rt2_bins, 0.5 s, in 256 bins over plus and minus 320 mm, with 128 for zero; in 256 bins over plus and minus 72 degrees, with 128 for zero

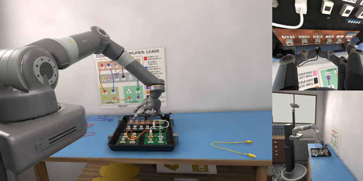R 754 12 61, 38 42 -82, -48 85 21, 4, tips 0 -15 159, 30 94 177, 0 12 161, -30 95 177. Base. Camera -128 -424 437, 85 50 -19, 49 -87 -8

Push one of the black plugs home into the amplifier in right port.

0 126 128 124 122 131 126 255 128 128 128 128 128 128 128 128 128 128 128 128 128 128 128
